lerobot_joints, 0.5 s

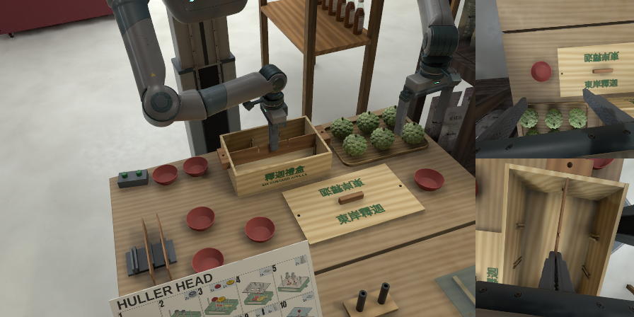R joints 46 6 -91 101 -135 93 10, 380 84 813, 0 0 -100, -100 10 0, 3. L joints 71 56 -87 85 80 -76 30, 624 441 948, 0 0 -100, 0 -100 0, 128. Torso joints 867. Base. Camera 1349 -341 1692, -72 22 -66, 35 93 -8
{"right_j1.pos": 45.7, "right_j2.pos": 6.4, "right_j3.pos": -91.1, "right_j4.pos": 101.1, "right_j5.pos": -134.6, "right_j6.pos": 92.6, "right_j7.pos": 9.8, "right_grip.pos": 2, "left_j1.pos": 70.9, "left_j2.pos": 55.8, "left_j3.pos": -87.4, "left_j4.pos": 85.4, "left_j5.pos": 80.1, "left_j6.pos": -76.0, "left_j7.pos": 30.5, "left_grip.pos": 100, "t1.pos": 867.1, "forward.pos": 0.0, "left.pos": 0.0, "turn_left.pos": 0.0}

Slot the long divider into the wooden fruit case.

{"right_j1.pos": 43.5, "right_j2.pos": 6.4, "right_j3.pos": -92.9, "right_j4.pos": 95.9, "right_j5.pos": -137.0, "right_j6.pos": 87.6, "right_j7.pos": 7.5, "right_grip.pos": 0, "left_j1.pos": 70.9, "left_j2.pos": 55.8, "left_j3.pos": -87.4, "left_j4.pos": 85.4, "left_j5.pos": 80.1, "left_j6.pos": -76.0, "left_j7.pos": 30.5, "left_grip.pos": 100, "t1.pos": 867.1, "forward.pos": 0.0, "left.pos": 0.0, "turn_left.pos": 0.0}
